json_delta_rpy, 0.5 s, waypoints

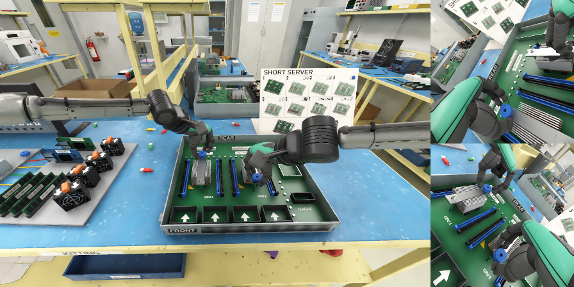R 461 -114 81, 0 1 -100, 92 38 0, 32, tips 15 23 125, 23 71 126, 7 70 125, -10 40 64, -21 39 58. L 562 45 84, 0 1 -100, -79 61 0, 31, tips 16 -24 124, 24 -70 126, 6 -70 125, -10 -40 62, -21 -39 58. Base. Camera 158 0 434, 79 0 -61, 0 -100 0

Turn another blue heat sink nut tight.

{"right": {"position": {"x": -0.4, "y": 1.3, "z": 0.7}, "rotation": {"roll": 0.5, "pitch": -0.4, "yaw": 42.2}, "grip": 0.31, "thumb": {"thumb_x": 0.0, "thumb_y": 0.9, "thumb_z": 0.0}, "index": {"index_x": 0.0, "index_y": -0.9, "index_z": -0.6}, "middle": {"middle_x": 0.0, "middle_y": -1.0, "middle_z": 0.0}, "ring": {"ring_x": 0.0, "ring_y": 0.0, "ring_z": 2.0}, "little": {"little_x": 0.4, "little_y": -0.2, "little_z": 1.1}}, "left": {"position": {"x": -1.4, "y": 0.1, "z": -1.7}, "rotation": {"roll": -0.3, "pitch": 0.1, "yaw": 42.1}, "grip": 0.31, "thumb": {"thumb_x": -1.0, "thumb_y": 0.0, "thumb_z": 0.0}, "middle": {"middle_x": 0.0, "middle_y": 0.1, "middle_z": 0.0}, "ring": {"ring_x": 0.0, "ring_y": 0.0, "ring_z": 3.9}, "little": {"little_x": 0.4, "little_y": 0.0, "little_z": 0.5}}, "base": {"forward": -0.1, "left": -0.1, "turn_left": 0.0}}
